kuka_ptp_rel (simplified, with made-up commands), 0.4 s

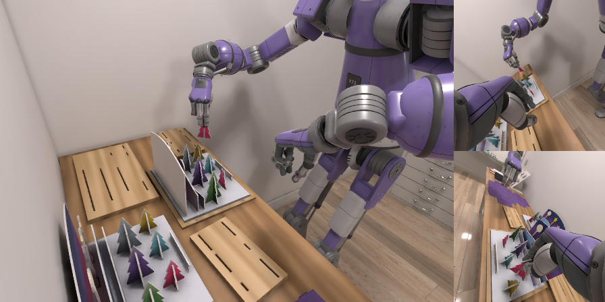R joints 40 48 -26 107 75 -69 -31, 448 -177 968, 4 7 -100, 49 87 8, 0, tips 15 39 124, 23 53 125, 6 52 125, -10 42 57. L joints 77 73 -76 115 110 -51 -52, 373 190 997, 1 -9 -100, -16 98 -9, 13, tips 15 -33 124, 23 -61 126, 6 -61 126, -10 -40 66. Torso joints 508. Base. Camera 697 573 1337, -35 -78 -52, -92 39 3

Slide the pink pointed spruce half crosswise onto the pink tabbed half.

R: PTP_REL {A1 8.35, A2 -8.36, A3 -6.96, A4 -4.49, A5 3.33, A6 -6.89, A7 -9.53}
L: PTP_REL {A1 -0.36, A2 0.20, A3 -0.15, A4 -0.04, A5 -0.12, A6 0.25, A7 -0.37}
